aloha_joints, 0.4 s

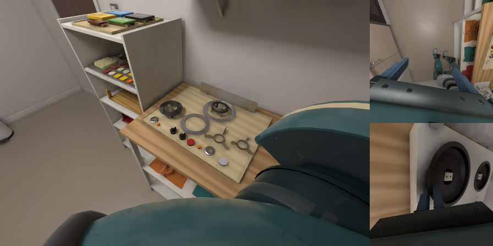R joints 66 122 -116 80 -104 52 20, -51 -774 93, -38 -34 -86, -65 -56 52, 10. L joints -4 133 35 104 139 -101 34, 328 296 493, 0 0 -100, 0 -100 0, 110. Torso joints 495. Base. Head -34 46. Camera 96 -45 565, 58 -39 -71, -56 -83 0
[-0.065, 2.315, 0.613, 1.811, 2.432, -1.769, 0.601, 1.00, 1.151, 2.123, -2.022, 1.389, -1.809, 0.910, 0.348, 0.09, 0.495, 0.000, 0.000, 0.000, -0.599, 0.797]

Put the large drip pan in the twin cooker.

[-0.065, 2.314, 0.613, 1.811, 2.432, -1.770, 0.600, 1.00, 1.145, 2.125, -2.019, 1.397, -1.819, 0.911, 0.360, 0.23, 0.495, 0.000, 0.000, 0.000, -0.598, 0.797]
